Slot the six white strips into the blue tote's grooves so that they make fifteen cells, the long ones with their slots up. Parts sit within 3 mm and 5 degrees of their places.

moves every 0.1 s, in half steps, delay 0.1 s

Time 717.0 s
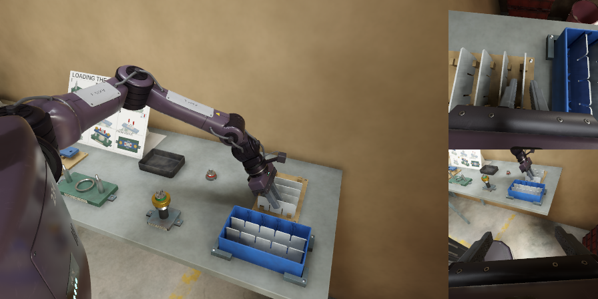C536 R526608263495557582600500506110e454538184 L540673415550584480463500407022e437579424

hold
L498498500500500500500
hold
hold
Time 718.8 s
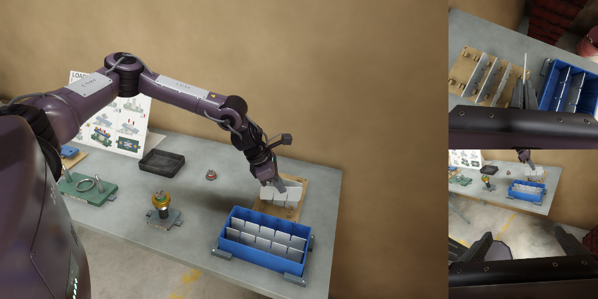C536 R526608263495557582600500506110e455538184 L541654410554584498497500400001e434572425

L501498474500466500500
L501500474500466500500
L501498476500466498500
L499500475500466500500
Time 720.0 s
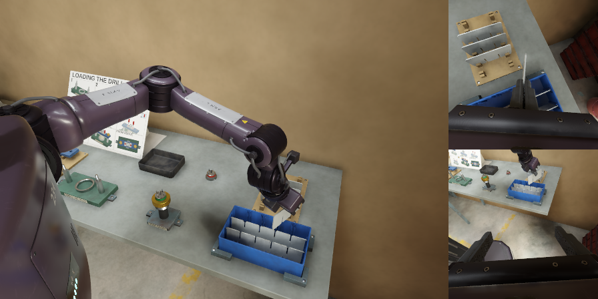C536 R527608263495557582600500506110e455538184 L542654392539584537570500428001e460574410

L498500471500466500500e553488442
L498500469500466500500e552486435
L497502467500466500500e549488431
L496508469500472500500e542496437
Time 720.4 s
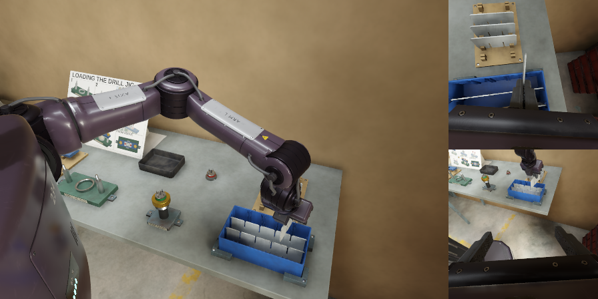C536 R527608263495557582600500506110e455538184 L543654385528584546586500449001e471571398

L497514475500480500500e531500447
L497512487500488500500
hold
hold
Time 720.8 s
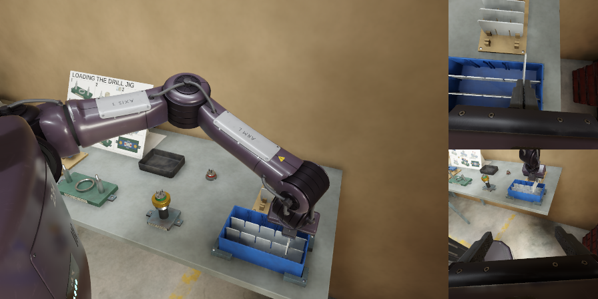C536 R527608263495557582600500506110e455538184 L543657379519584550593500464001e477570387

hold
L498498500
hold
L498502500
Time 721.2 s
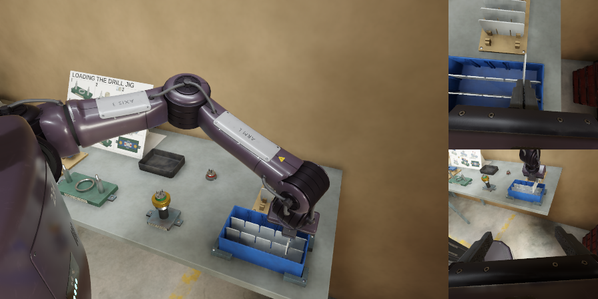C536 R526608263495557582600500506110e455538184 L543657379519584550593500464001e477570387

L496510499e504498491
L496516499e507500487
L498518502e507502487
L496524501e505500487
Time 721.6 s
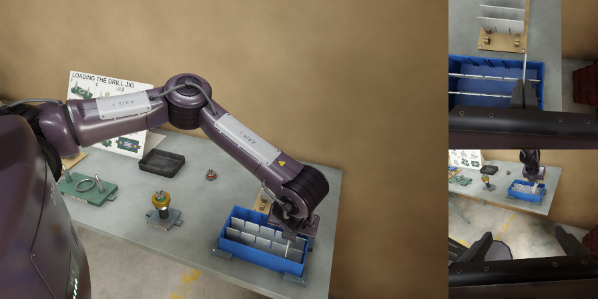C536 R527608263495557582600500506110e455538184 L543659379520584550593500464001e477570386

L498526502e505500485
L498530502e510510484
L496534501e509516486
L496534499
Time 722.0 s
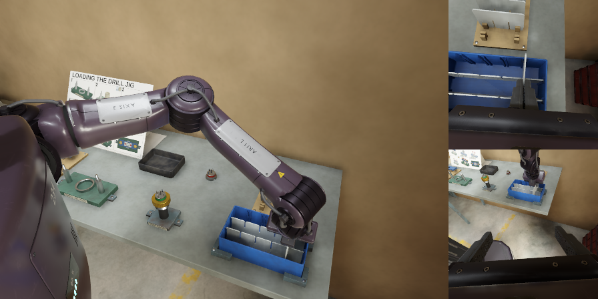C536 R527608263495557582600500506110e455538184 L543665379519584550593500464001e479571383

L498532502
L498528502
L496522501
L496514499
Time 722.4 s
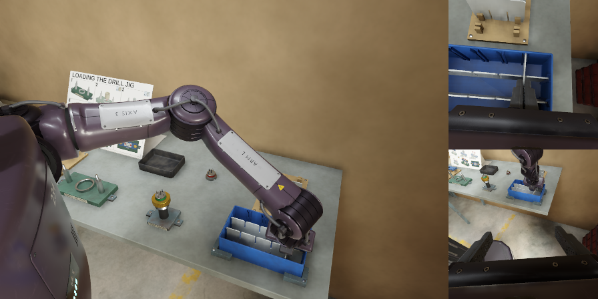C536 R527608263495557582600500506110e455538184 L543673379519584550593500464001e479575382

hold
hold
hold
L498500502500500500521
hold
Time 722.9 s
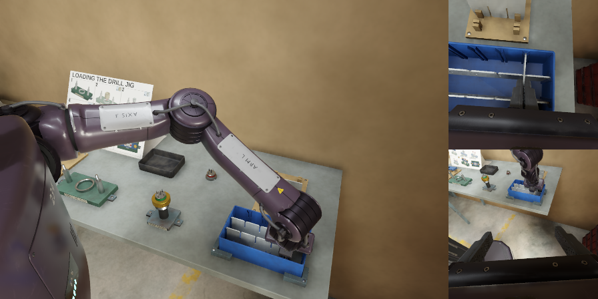C536 R526608263495557582600500506110e455538184 L543674379519584550593500464001e479576381

L498498502
hold
hold
hold
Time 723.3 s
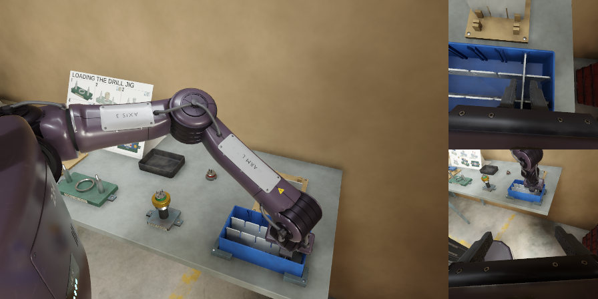C536 R527608263495557582600500506110e455538184 L543674379519584550593500464022e479576381

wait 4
L496500501
hold
hold
L498498502
hold
L498494502
L496474501
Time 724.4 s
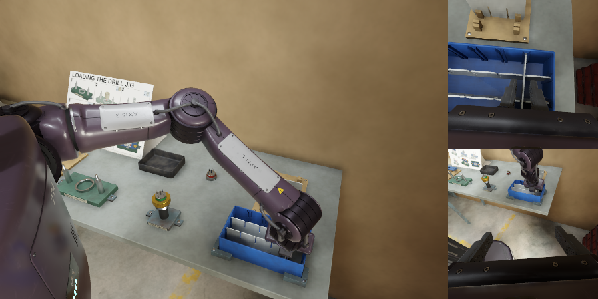C536 R527608263495557582600500506110e455538184 L543674379519584550593500464022e479576381

L496454501500502500500
L499446504500516500500
L500446510500528500500
L499456522500534500500
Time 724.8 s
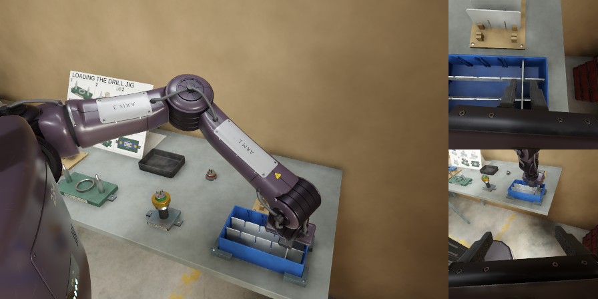C536 R527608263495557582600500506110e455538184 L543665380524584548590500456022e478570385

L499470533500534500500
L500484539500534500500
L500492539498536500500
L501496537498536500500
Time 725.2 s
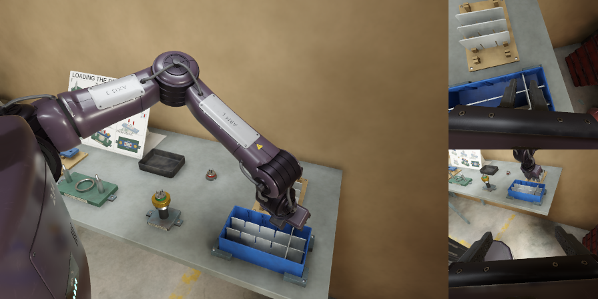C536 R527608263495557582600500506110e455538184 L544659387535584541575500434022e470562397

L499498535500536500500
L497498532500536500500
L497498534500534498500e454506546
L499498535500534498500e447518548
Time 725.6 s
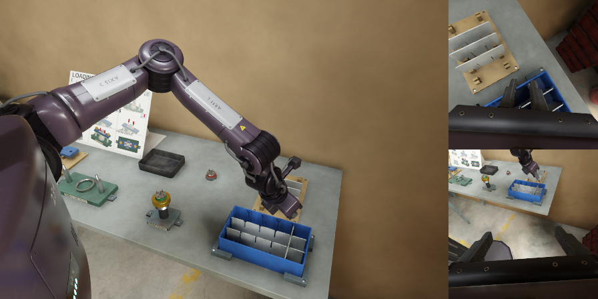C536 R527608263495557582600500506110e455538184 L544659394545584529554500416022e461559407

L499500535500536500500e451516541
L497500534500536500500e454512533
L497498532498536500500e459512528
L497496532498536500500e460518526
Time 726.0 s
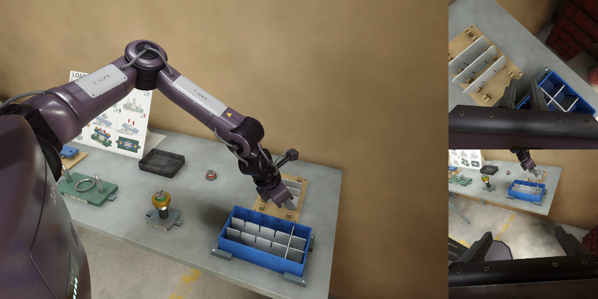C536 R527608263495557582600500506110e455538184 L544659402551584516529500404022e450562417

L497498532500534500500e463524523
L497500534500534500500e472522517
L497498536500536500500
L497498536500536500500
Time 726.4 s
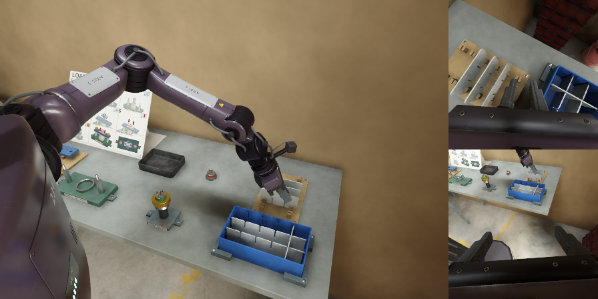C536 R526608263495557582600500506110e455538184 L544659409554584501503500400022e441566422

L496500538500536500500
L493502542500536500500
L495502544500534498500
L494506540500526500500e506520499
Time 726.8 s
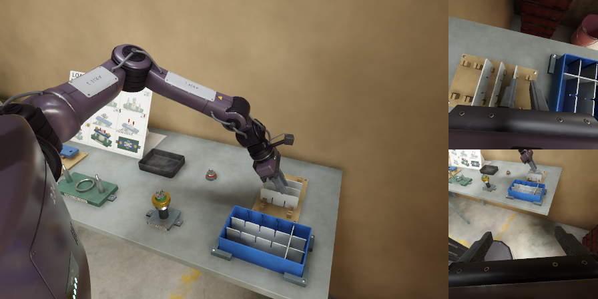C536 R527608263495557582600500506110e455538184 L544659418552585487475500403022e439567423

L495508532500518500500
L496506520500510500500
hold
hold
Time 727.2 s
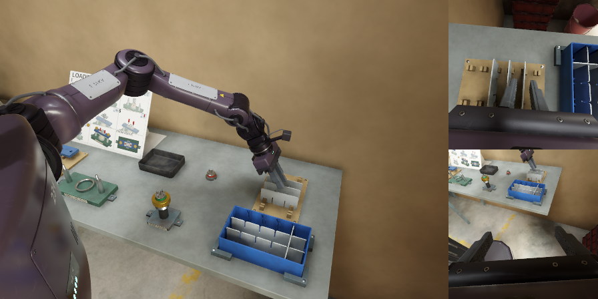C536 R527608263495557582600500506110e455538184 L543661424550584480463500407022e440569423

hold
hold
hold
L498518498
L496536497
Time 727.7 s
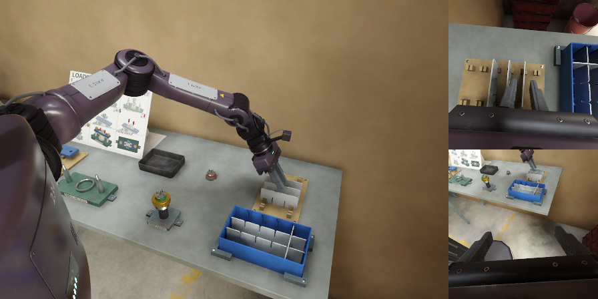C536 R526608263495557582600500506110e455538184 L543661424550585481463500407022e440569423

L496544497
L498542500
L498534500
L498524500
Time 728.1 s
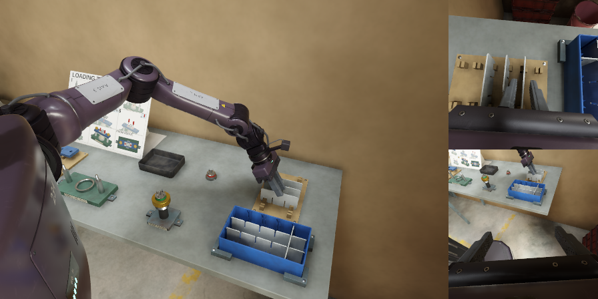C536 R527608263495557582600500506110e455538184 L543670423550585481463500407022e442574422

L496512499
hold
hold
L498498500498498500478
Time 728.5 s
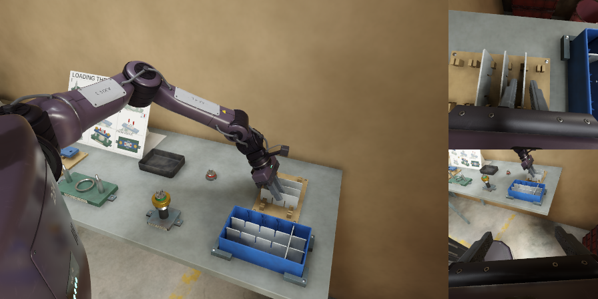C536 R527608263495557582600500506110e455538184 L543673423550585481463500407022e443576421

hold
L498500500500500500500
hold
hold
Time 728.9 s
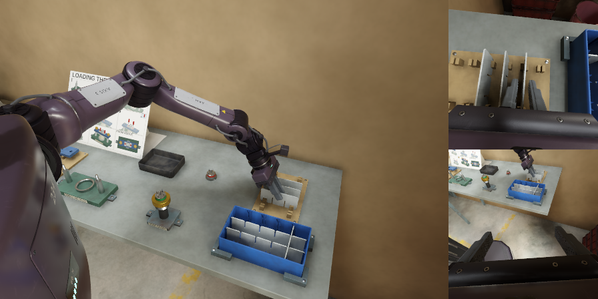C536 R526608263495557582600500506110e455538184 L543673423550584480464500407011e443576421

hold
hold
hold
L498474502
L498450502
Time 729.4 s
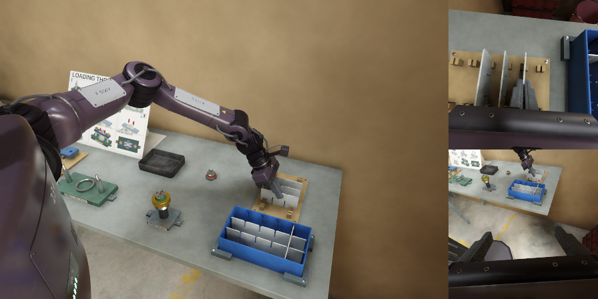C536 R526608263495557582600500506110e455538184 L543673423550584480464500407001e443576421

L498436500500498498500
L498436500500492500500
L498444491500482500500
L495456485500470500500
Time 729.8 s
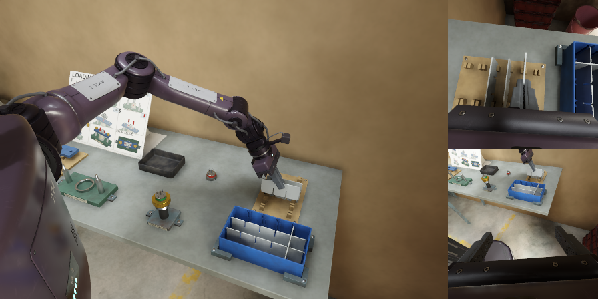C536 R526608263495557582600500506110e455538184 L543661423551584482467500406001e439570423

L493472476500466500500
L494480470500466500500
L490490467500466500500e502492498
L490494469500466500500
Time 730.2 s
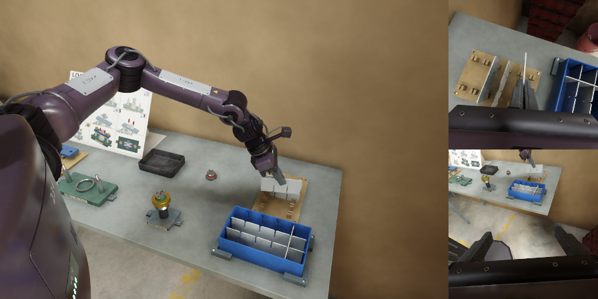C536 R526608263495557582600500506110e455538184 L542654418553584495491500400001e434568425

L492498470500466500500
L492500470500466500500
L492500472500466500500
L490498471500466500500
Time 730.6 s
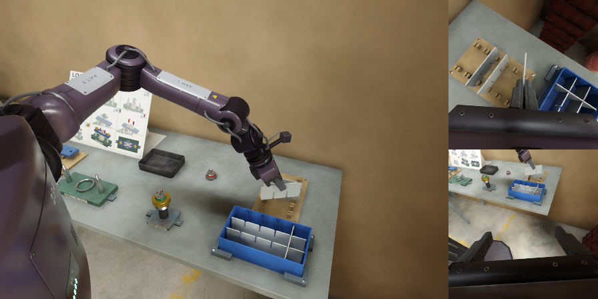C536 R527608263495557582600500506110e455538184 L541654412553584509517500402001e436567424

L490498471500466500500
L490500471500466500500
L489498473500466500500
L489500473500466500500
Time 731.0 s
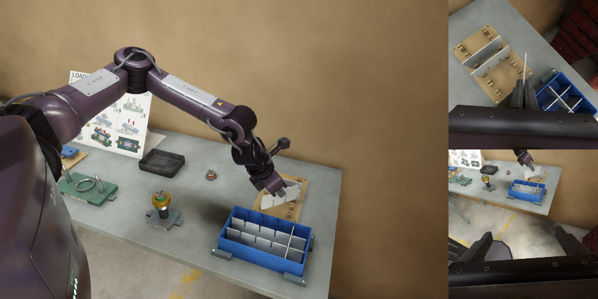C536 R527608263495557582600500506110e455538184 L539654405549584523543500410001e442567422

L490498471500466500500
L488498471502466500500
L488498471502466500500
L488500469500464502500e554498456
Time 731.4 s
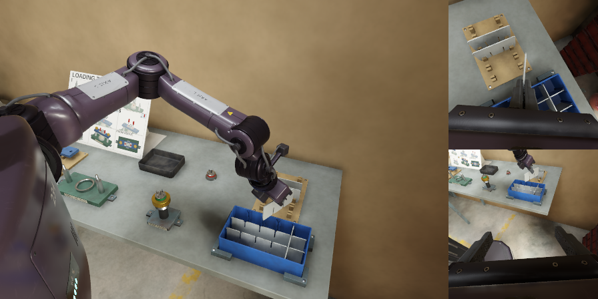C536 R527608263495557582600500506110e455538184 L537654399541584535565500424001e452568416

L488500467500464500500e555488450
L487500467500466500500e551488449
L483502464500466500500e550490445
L483504462500466500500e547488442
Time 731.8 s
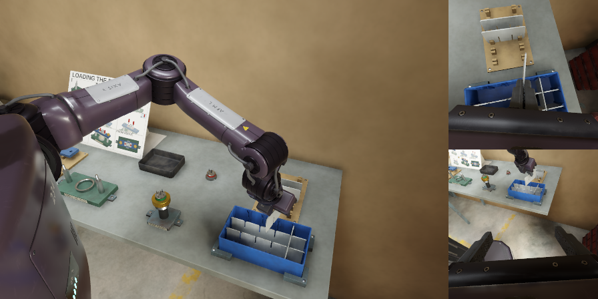C536 R527608263495557582600500506110e455538184 L535654391530584544582500443001e463567406

L487510467500472500500e542490443
L489516473500480500500e532494454
L493510486500488500500e518496471
Le506498489
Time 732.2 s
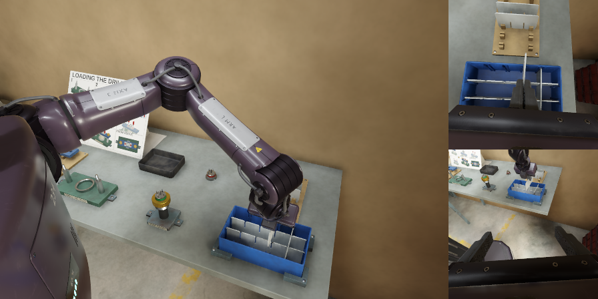C536 R527608263495557582600500506110e455538184 L532656384520584550593500462001e472565395

hold
hold
L498508500
L498516498e506502489
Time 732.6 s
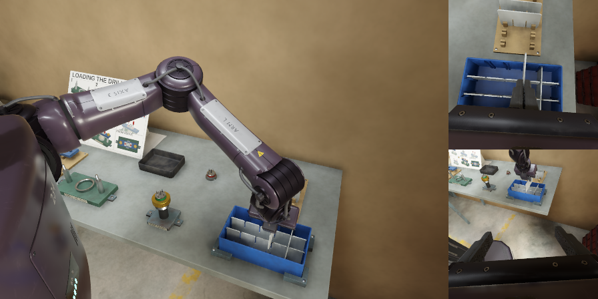C536 R526608263495557582600500506110e455538184 L532657383519584550593500464001e473564394

L498520500e507498487
L498520500e506502489
L496524501e503510495
L496528501e506516493
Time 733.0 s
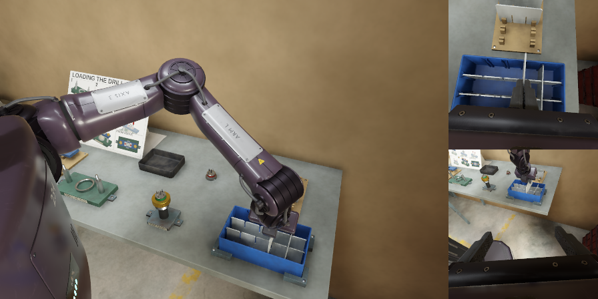C536 R527608263495557582600500506110e455538184 L532661383519584550593500464001e474564392

L498532502
L498534502
L496534501
L498530502
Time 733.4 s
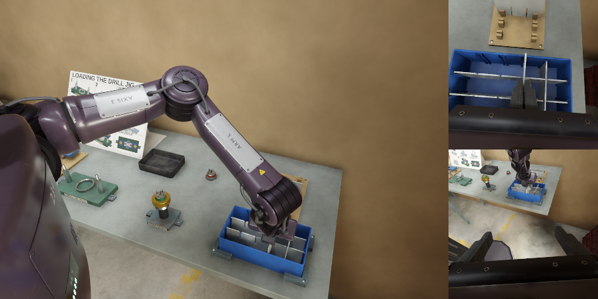C536 R527608263495557582600500506110e455538184 L532668383519584550593500464001e475569390

L498524500
L498518500
L496510501
L496502501
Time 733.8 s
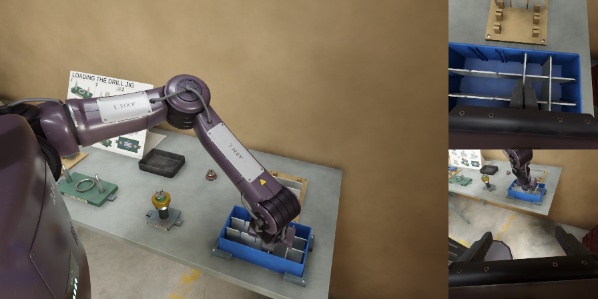C536 R527608263495557582600500506110e455538184 L532674383519584550593500464001e476572389

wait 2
L498500502500500500521
hold
L498498502
hold
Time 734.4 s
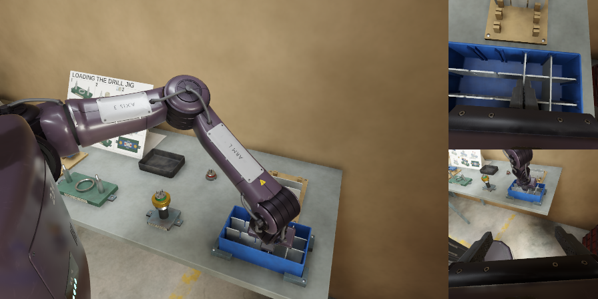C536 R527608263495557582600500506110e455538183 L532674383519584550593500464001e476572389

hold
hold
hold
hold
L496476499
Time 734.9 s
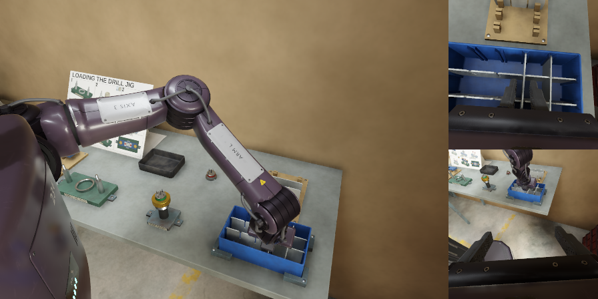C536 R527608263495557582600500506110e455538184 L532674383519584550593500464022e476572389

L498452502500504500500
L501440506500516500500
L501442513500528500500
L507456526500534500500
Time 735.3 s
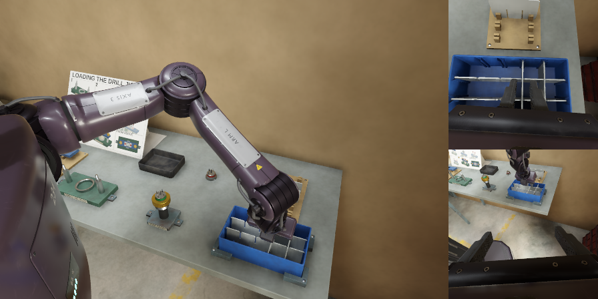C536 R527608263495557582600500506110e455538184 L533664384524584548590500456022e474567393

L511472537500534500500e463464541
L512486541498534500500
L512492541498536500500
L510496541500536500500e453500548
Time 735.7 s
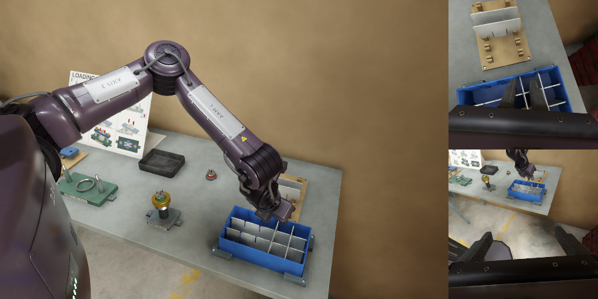C536 R527608263495557582600500506110e455538184 L536659392536584540575500434022e465559403

L508498538500536500500e451514549
L508500538500536500500e447520548
L508498538500536498500e450522543
L509498537500536498500e451522537
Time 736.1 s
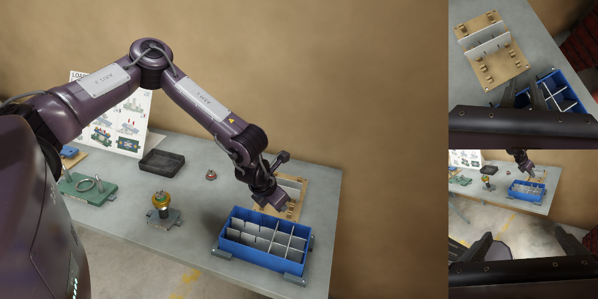C536 R527608263495557582600500506110e455538184 L538659400545584529554500416022e454560413

L509498535500536500500e455518529
L509500535500536500500e463516523
L509498537498536500500e468508518
L507498536498536500500e472510515
